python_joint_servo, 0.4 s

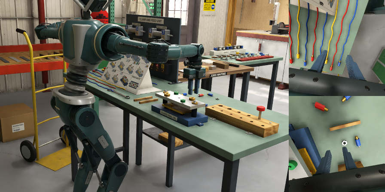R joints 72 88 -75 105 -93 88 -72, 370 -473 85, -1 -2 -100, 100 -1 -1, 30. L joints 101 108 -81 139 -77 106 -58, 227 392 181, 0 0 -100, -100 0 0, 50. Torso joints 419. Base. Camera -752 -1573 506, 57 77 -28, 81 -59 3
right.servo_j([1.254, 1.537, -1.311, 1.839, -1.617, 1.533, -1.254])
right.gripper.move(0.030)
left.servo_j([1.769, 1.879, -1.406, 2.420, -1.338, 1.851, -1.006])
left.gripper.move(0.050)
torso.move(0.419)
base.move(0.000, 0.000, 0.000)

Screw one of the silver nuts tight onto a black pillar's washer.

right.servo_j([1.187, 1.447, -1.347, 1.709, -1.664, 1.433, -1.426])
left.servo_j([1.769, 1.881, -1.406, 2.421, -1.338, 1.851, -1.007])
